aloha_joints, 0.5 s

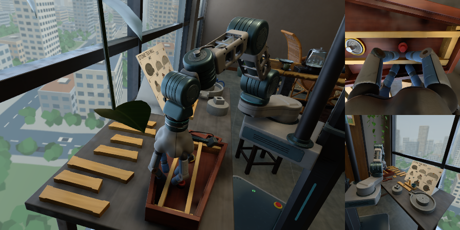R joints -58 -28 42 78 0 61 14, 175 608 47, 0 0 -100, 30 95 0, 30, tips 0 -25 158, 25 0 157, 0 24 157, -25 0 158. Torso joints 514. Base. Camera -105 986 482, 55 -70 -46, -75 -65 10
[-1.016, -0.493, 0.726, 1.360, -0.005, 1.056, 0.244, 0.19, 0.000, -0.025, 0.158, 0.025, 0.000, 0.157, 0.000, 0.024, 0.157, -0.025, 0.000, 0.158, 0.514, 0.000, 0.000, 0.000]

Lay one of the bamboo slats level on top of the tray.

[-1.010, -0.469, 0.549, 1.342, -0.007, 1.248, 0.329, 0.43, 0.000, -0.044, 0.158, 0.044, 0.000, 0.157, 0.000, 0.045, 0.157, -0.044, 0.000, 0.158, 0.514, 0.000, 0.000, 0.000]
